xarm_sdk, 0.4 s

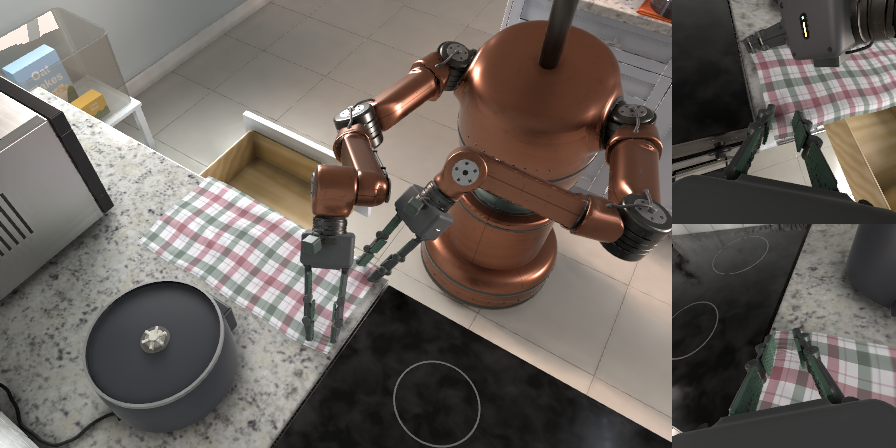R 1006 -82 940, 66 35 -67, 47 -88 0, 32. L 835 -78 940, 63 -33 -70, -47 -88 0, 32. Camera 1342 188 1817, -50 -35 -79, -56 83 -1
right.set_servo_cartesian([1006.0, -81.5, 939.6, -179.8, -48.0, 27.7])
right.set_gripper_position(198)
left.set_servo_cartesian([835.1, -78.2, 940.0, 179.9, -45.2, -27.8])
left.set_gripper_position(198)

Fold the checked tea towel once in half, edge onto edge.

right.set_servo_cartesian([1005.9, -81.5, 935.5, -179.3, -47.8, 27.3])
right.set_gripper_position(136)
left.set_servo_cartesian([835.6, -78.3, 936.3, 179.7, -44.8, -27.7])
left.set_gripper_position(136)
